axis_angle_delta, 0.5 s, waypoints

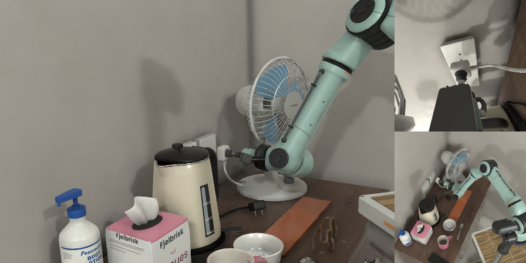R 904 298 142, 71 71 0, 0 0 -100, 0. Camera -176 575 454, 96 -17 -22, -19 -98 -5

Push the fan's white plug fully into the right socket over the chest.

position: 1.6 1.5 0.0; rotation: 0.90 -0.44 -0.05 0.5
